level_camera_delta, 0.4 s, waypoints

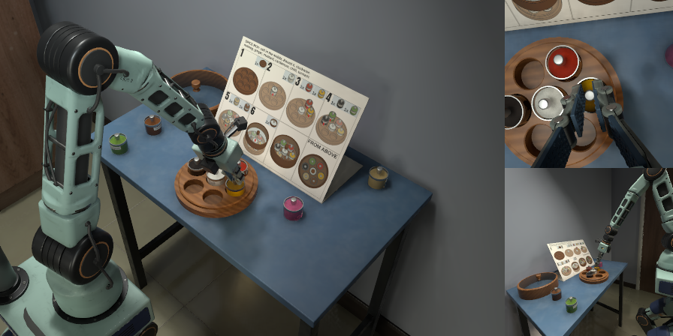R -45 970 943, 23 91 35, 84 0 -54, 14. Base. Camera 1053, 0 71 71, 100 0 0

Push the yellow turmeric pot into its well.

R500503500500500501522 B500500500
